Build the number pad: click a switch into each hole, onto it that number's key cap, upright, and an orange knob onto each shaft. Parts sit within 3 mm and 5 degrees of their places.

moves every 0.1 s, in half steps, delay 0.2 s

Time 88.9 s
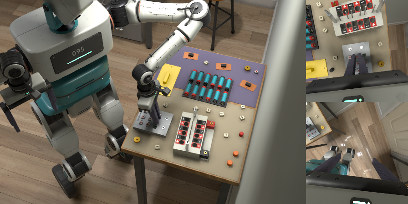C554 R394778438500600500419500441128e327736416 L495841478519598493467500405008e533747531

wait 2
L498478501
L504460502
L528462516
L556474534
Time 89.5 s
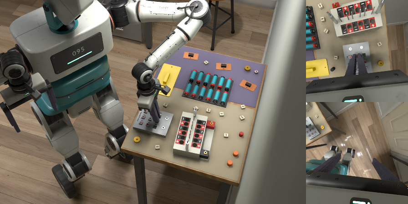C554 R394778438500600500419500441128e327736416 L495836479519598493467500406008e533745533

L576484548e513502602
L585490551e506508611
L589494551
L590496553501498497500
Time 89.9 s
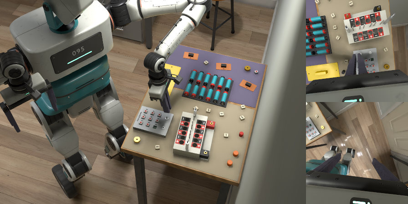C554 R394778438500600500419500441128e327736416 L511832488518598493467499406008e536745554

L590496556501492497500
L590498556501486497500
L590500553502482499500
L590500553502482499500
